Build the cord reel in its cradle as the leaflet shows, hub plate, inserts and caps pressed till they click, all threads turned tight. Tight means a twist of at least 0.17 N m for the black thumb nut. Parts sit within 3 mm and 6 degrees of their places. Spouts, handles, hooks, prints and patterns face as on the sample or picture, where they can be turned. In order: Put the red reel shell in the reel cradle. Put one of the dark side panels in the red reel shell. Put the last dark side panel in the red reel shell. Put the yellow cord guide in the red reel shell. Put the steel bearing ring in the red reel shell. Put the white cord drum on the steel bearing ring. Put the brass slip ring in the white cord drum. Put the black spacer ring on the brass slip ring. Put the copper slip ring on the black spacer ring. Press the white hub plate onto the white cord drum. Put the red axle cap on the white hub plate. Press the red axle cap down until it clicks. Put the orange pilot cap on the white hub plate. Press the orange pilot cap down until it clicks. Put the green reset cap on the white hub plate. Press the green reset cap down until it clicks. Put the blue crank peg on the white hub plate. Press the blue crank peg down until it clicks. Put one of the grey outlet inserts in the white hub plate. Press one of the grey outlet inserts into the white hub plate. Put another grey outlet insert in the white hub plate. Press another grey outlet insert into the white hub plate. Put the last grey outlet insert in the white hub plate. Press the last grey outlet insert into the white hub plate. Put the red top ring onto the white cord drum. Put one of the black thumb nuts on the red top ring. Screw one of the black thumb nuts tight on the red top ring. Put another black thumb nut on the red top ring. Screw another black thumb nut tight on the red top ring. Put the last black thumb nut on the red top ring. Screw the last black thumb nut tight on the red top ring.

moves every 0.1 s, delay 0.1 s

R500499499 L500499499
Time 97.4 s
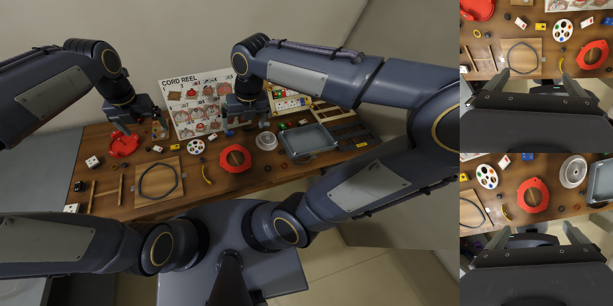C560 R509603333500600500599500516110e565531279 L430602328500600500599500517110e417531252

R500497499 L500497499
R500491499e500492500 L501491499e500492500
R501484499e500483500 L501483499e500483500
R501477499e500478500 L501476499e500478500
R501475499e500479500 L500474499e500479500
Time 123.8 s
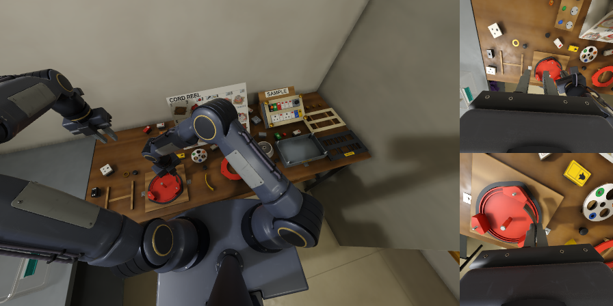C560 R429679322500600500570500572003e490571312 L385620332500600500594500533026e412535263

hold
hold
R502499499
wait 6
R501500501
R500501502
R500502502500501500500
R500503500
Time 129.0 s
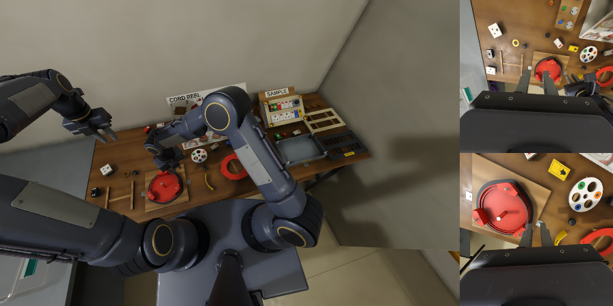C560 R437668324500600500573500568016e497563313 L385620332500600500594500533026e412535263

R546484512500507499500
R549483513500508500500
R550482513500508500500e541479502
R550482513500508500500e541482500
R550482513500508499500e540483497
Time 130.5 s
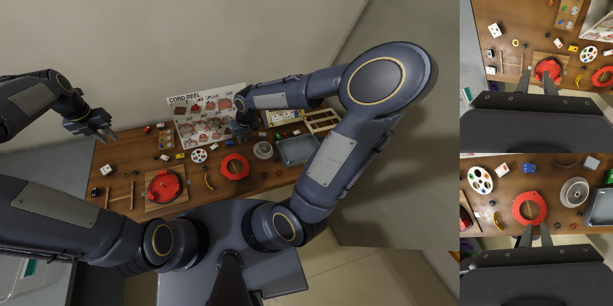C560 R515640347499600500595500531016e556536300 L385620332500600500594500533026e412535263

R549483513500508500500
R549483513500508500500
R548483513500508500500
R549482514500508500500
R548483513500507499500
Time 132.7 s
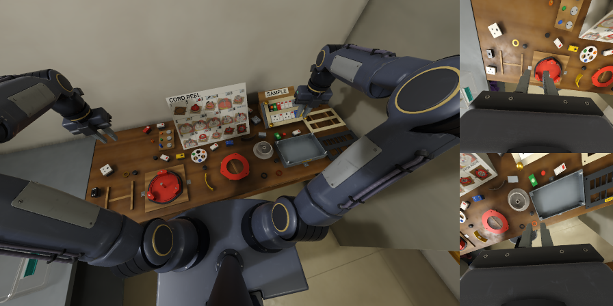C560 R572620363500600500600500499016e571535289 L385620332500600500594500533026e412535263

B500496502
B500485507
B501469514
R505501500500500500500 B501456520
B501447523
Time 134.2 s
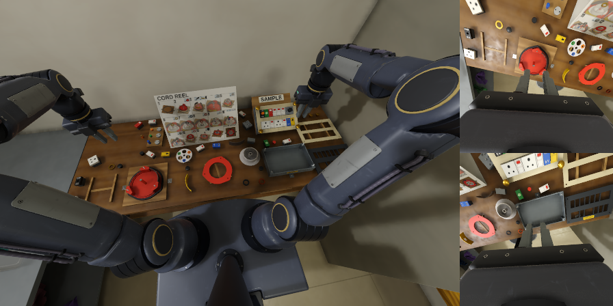C560 R572620363500600500600500499016e571535289 L385620332500600500594500533026e412535263

hold
hold
L506502501500498500500
L513505503500496500500
L524509507500493500500
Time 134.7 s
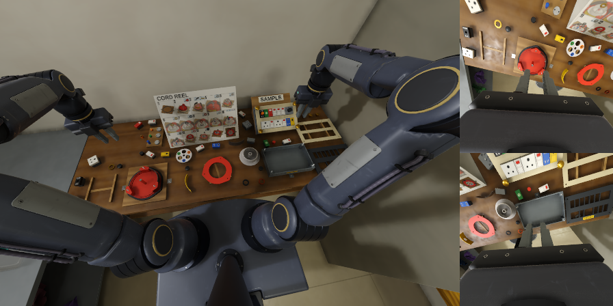C560 R572620363500600500600500499016e571535289 L387621333500600500594500535026e412535263

L534513511500489500500
L543516514500486500500
L546518515501485500500
L549519515501485500500
L548519515500485500500
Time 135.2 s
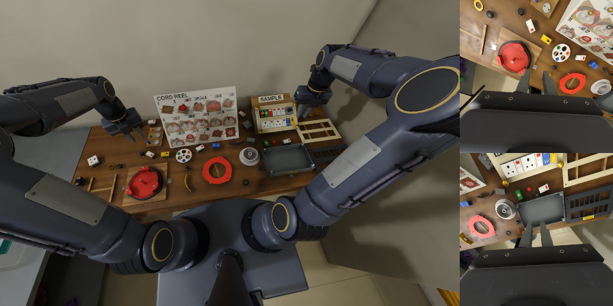C560 R572620363500600500600500499016e571535289 L407630340500600500583500555026e415535269

L549520515500484499500
L548519515500484499500
L547519515501484500500
L548519516501484500500
L548519515500484499500
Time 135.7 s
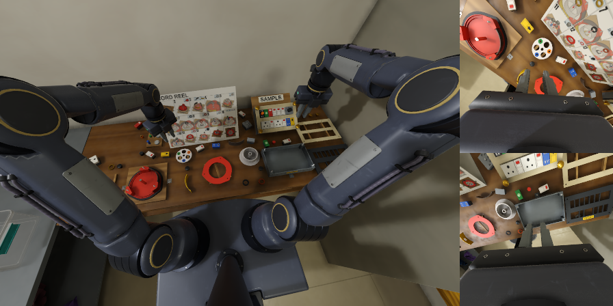C560 R572620363500600500600500499016e571535289 L434641349499600500563500578026e424538282

L547518515500485499500
L547518515501485500500
L548519515501484500500
L548519515500484499500
L548519516500485499500
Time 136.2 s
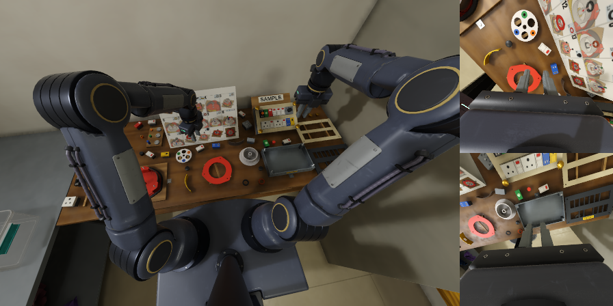C560 R572620363500600500600500499016e571535289 L460651358500600500538500593026e440544297

L548519516501485500500
L547519515501485500500
L548519515501484500500
L546519515501485499500
L542517513500486499500
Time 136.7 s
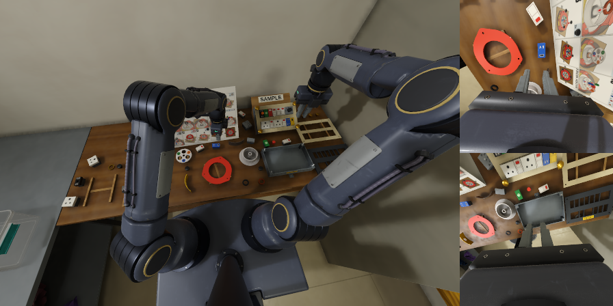C560 R572620363500600500600500499016e571535289 L486662367499600500509500600026e461556307

L536515512500487499500
L526511509501489500500
L517507505501491500500
L512506503501493499500
L510508502500495499500
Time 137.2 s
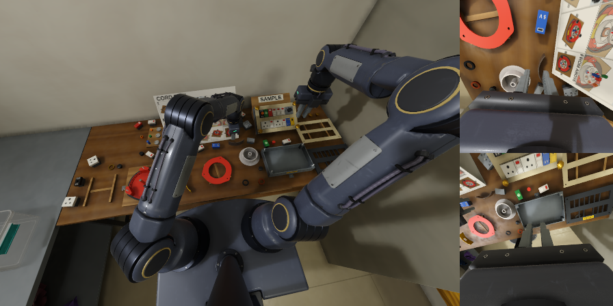C560 R572620363500600500600500499016e571535289 L502669372500600500488500599026e474568312

L512516503
L513524504
L509526503
L504522500
L501513499
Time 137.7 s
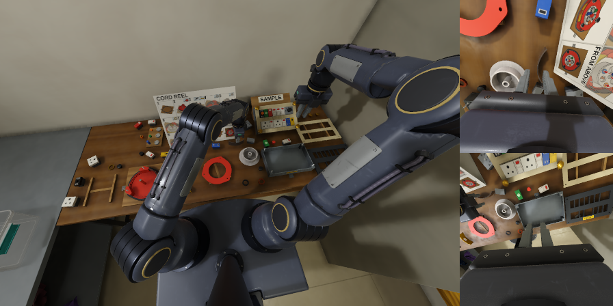C560 R572620363500600500600500499016e571535289 L508680374500600499484501599026e479578315

L500506499501500500500
L499502499
L499500499
hold
hold
L499499499
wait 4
L499499499
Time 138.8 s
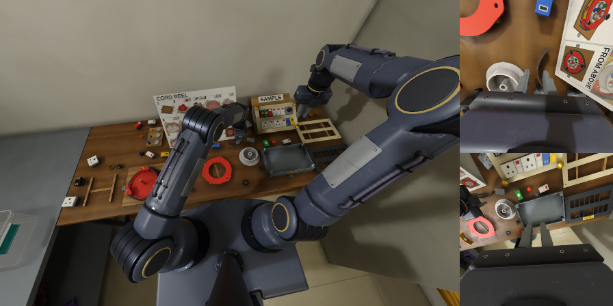C560 R572620363500600500600500499016e571535289 L508683374500600500484500599026e480580316

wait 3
L499499499
hold
hold
L499504500
L499510501
L499516501
L499520500
L499518499
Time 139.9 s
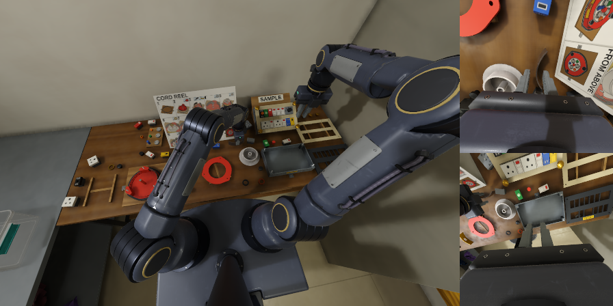C560 R572620363500600500600500499016e571535289 L508687375500600500484500599026e480583317

L499511499
L500504499
hold
hold
L499499499500500500474
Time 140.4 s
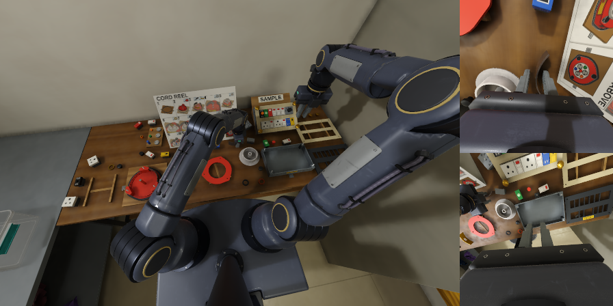C560 R572620363500600500600500499016e571535289 L508693375500600500484500599026e481588318

hold
hold
hold
hold
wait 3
L499493499
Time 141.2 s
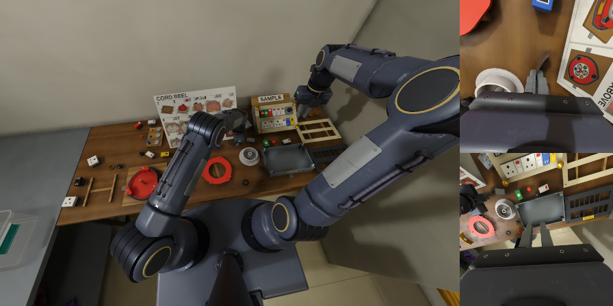C560 R572620363500600500600500499016e571535289 L508693375500600500484500599003e481588318

L499484499
L499471499
L497462497
L490463495
L483470493
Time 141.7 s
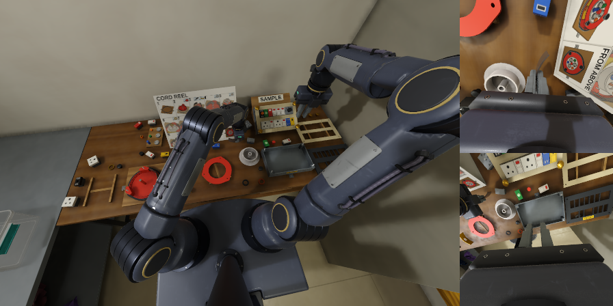C560 R572620363500600500600500499016e571535289 L508682375500600500484500599003e479580315

L484481493500502500500
L488491494500505500500e488490500
L488496494500510500500
L484496493500513500500
L475498489500514500500
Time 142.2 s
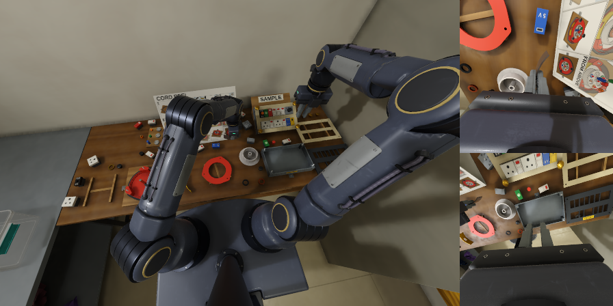C560 R572620363500600500600500499016e571535289 L500673372500600500493500600003e473569313

L467498486500515500500
L459498484500517500500
L457498482499519500500
L455498481499520500500
L455498482500519500500
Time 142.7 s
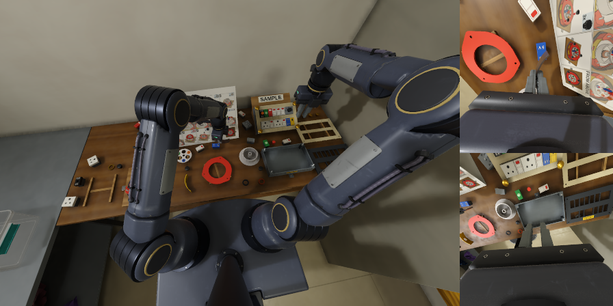C560 R572620363500600500600500499016e571535289 L482672365500600500523500597003e459560311

L455498482500519501500
L454499481500519501500
L455499481500519500500
L456498482500519500500
L456498482500519500500
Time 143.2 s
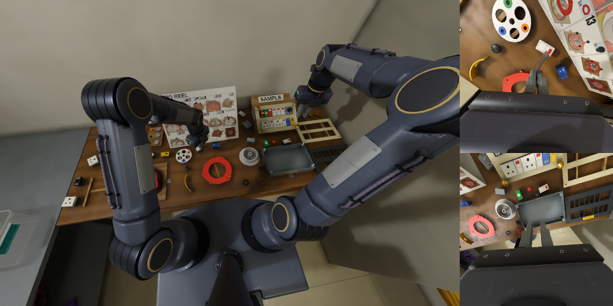C560 R572620363500600500600500499016e571535289 L458672355500600500557500582003e441553307

L456498481500519500500
L455498481500519500500
L456498482500519500500
L456499482500519501500
L455499482500519501500
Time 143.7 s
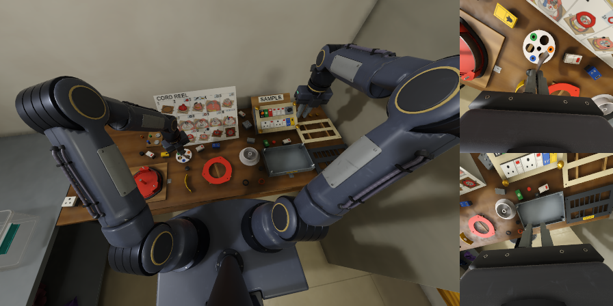C560 R572620363500600500600500499016e571535289 L434671346501600500582499557003e423550299

L456498482499519500500
L456498481499519500500e467501480
L457499481500519500500
L455499481500520500500
L455498482500520501500
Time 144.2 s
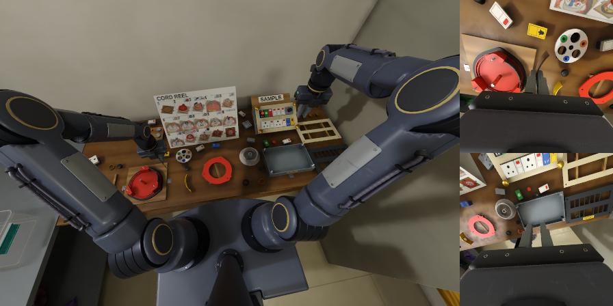C560 R572620363500600500600500499016e571535289 L410671336500600500597500524003e406549289

L455498482500520501500
L456498481500519500500
L457498482500519500500
L461498484500517500500
L466499486500515500500
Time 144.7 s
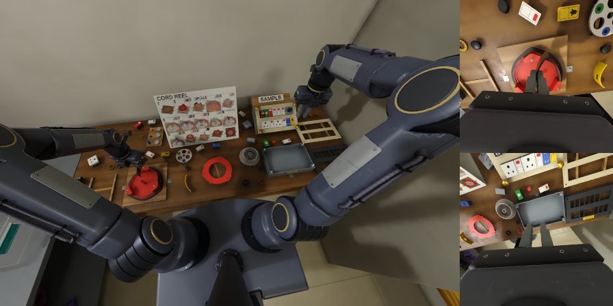C560 R572620363500600500600500499016e571535289 L386670326500600500599500487003e395551277

L477499490500513500500
L485500493500511501500
L490502495500507501500
L490505495500504500500
L490511495
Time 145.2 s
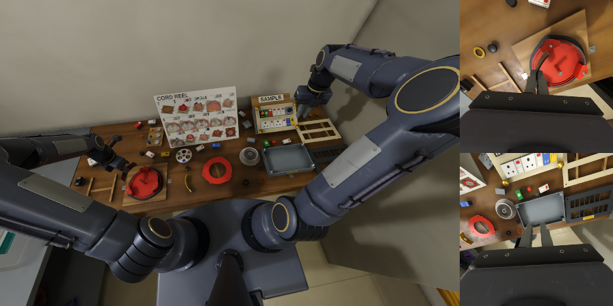C560 R572620363500600500600500499016e571536289 L374670322500600500594500466003e390553272

L492517496
L496515497
L500509499
L501505499
L501504499
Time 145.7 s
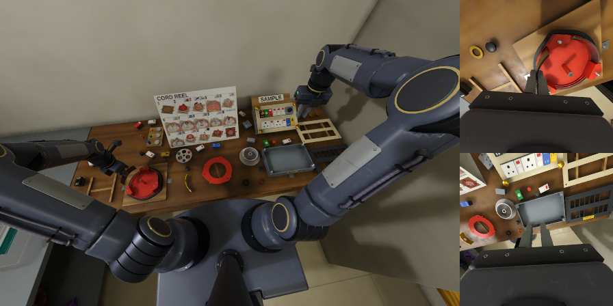C560 R572620363500600500600500499016e571535289 L371677320500600500593500464003e387557274

L500502499
L500501499
hold
hold
hold
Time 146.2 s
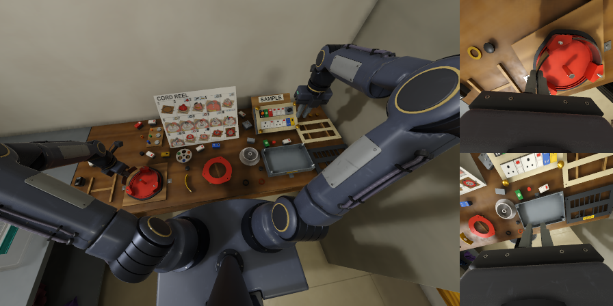C560 R572620363500600500600500499016e571535289 L371679320500600500593500464003e386558275

hold
hold
hold
hold
L502499500
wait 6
L501502498
L501504497
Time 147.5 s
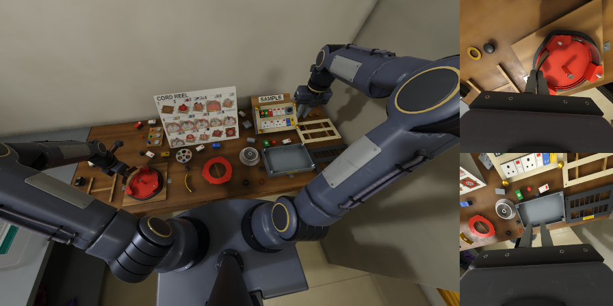C560 R572620363500600500600500499016e571535289 L371679320500600500593500464003e386558275

L501507497
L501509499
L501510499
L501510499
L501509499
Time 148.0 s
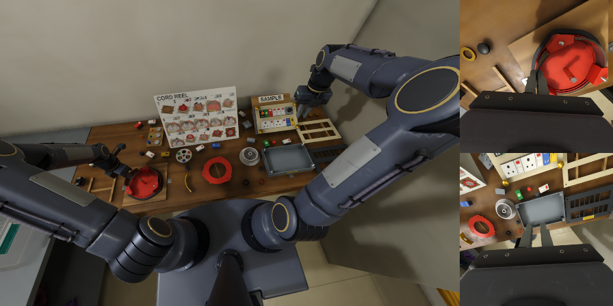C560 R572620363500600500600500499016e571535289 L371684320500600499593500464003e385560277

L501508499
L500505499
L500503499
L500502499
L501502499
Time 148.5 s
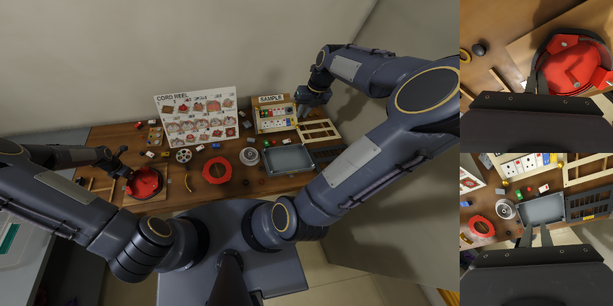C560 R572620363500600500600500499016e571535289 L371687319500600500593500464003e384563279

hold
L502501499
L503501499
L504501498
L502502498
L501503499
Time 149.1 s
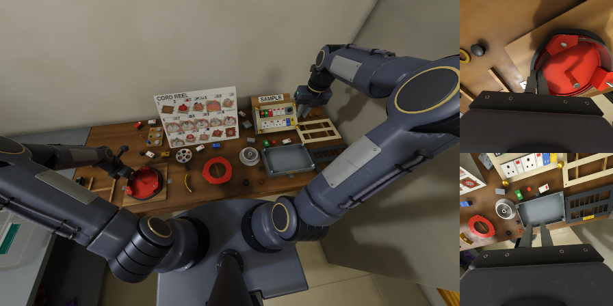C560 R572620363500600500600500499016e571535289 L372688319499600500594500465003e384563279

L500504499
L500505499
hold
L500505499
hold
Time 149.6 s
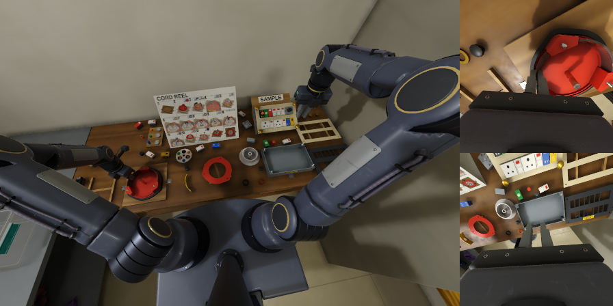C560 R572620363500600500600500499016e571535289 L372689320500600499594500465003e384563280

hold
L500500499500500500513
hold
hold
hold
hold
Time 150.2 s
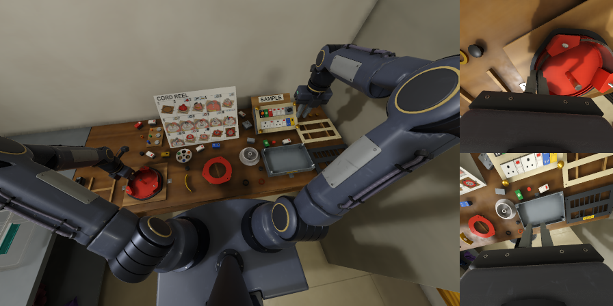C560 R572620363500600500600500499016e571535289 L372689320500600500594500465003e384564280

hold
hold
hold
L501493499
L501485499
L501473499
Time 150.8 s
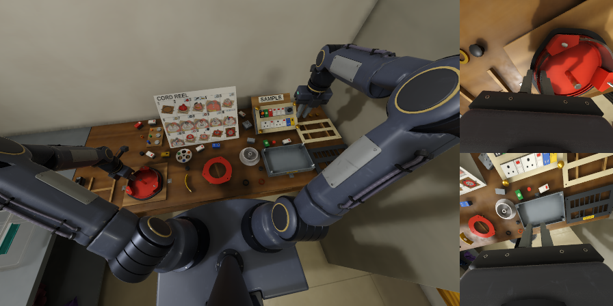C560 R572620363500600500600500499016e571535289 L372687319500600500594500465016e384563279

L502465499
L507467499
L512476498500499500500
L514487498500496500500
L515495498500493500500
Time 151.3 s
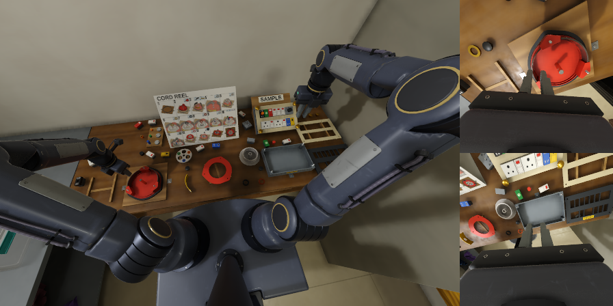C560 R572620363500600500600500499016e571535289 L375673319500600500594500466016e389553273

L526500496500490500500
L539501495500488500510
L548502494500486500500
L552503494500485500500
L554504494501484500500
